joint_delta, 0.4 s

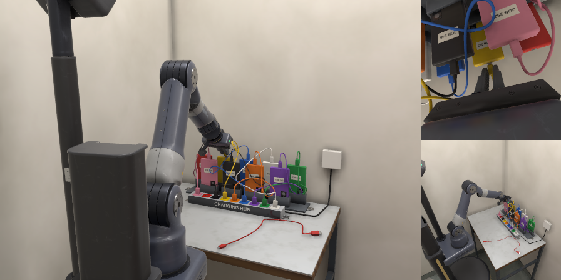R joints -1 37 82 -29 16 36, 699 -23 187, 74 -13 -66, 18 98 1, 12. Torso joints 495. Base. Camera -804 -391 590, 94 27 -22, 27 -96 -1

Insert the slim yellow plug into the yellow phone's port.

R500516507467486534488 B500500500
